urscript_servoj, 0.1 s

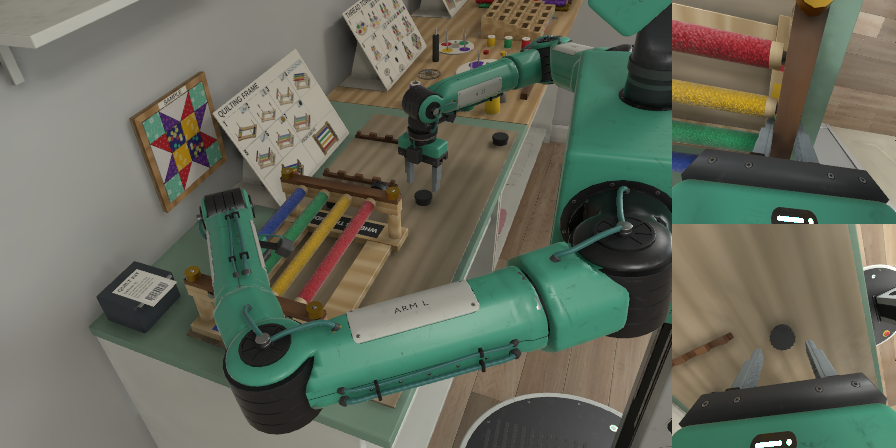R joints 48 67 -59 122 -107 90 -20, 458 -335 893, 0 0 -100, -95 32 0, 62. L joints 84 36 -90 89 85 -86 -131, 646 185 940, -1 0 -100, 8 100 0, 28. Torso joints 652. Base. Camera 159 780 1677, 35 -71 -61, -92 -37 -10
servoj([0.8416, 1.1683, -1.0383, 2.1348, -1.8761, 1.5778, -0.3514]) # right
rq_move(110) # right
servoj([1.4655, 0.6245, -1.5706, 1.5469, 1.4867, -1.5091, -2.2932]) # left
rq_move(191) # left
set_torso([0.652])
set_base([0.000, 0.000, 0.0000])

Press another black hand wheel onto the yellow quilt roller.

servoj([0.8418, 1.1667, -1.0379, 2.1335, -1.8747, 1.5802, -0.3528]) # right
rq_move(255) # left
set_base([0.000, 0.000, 0.0003])
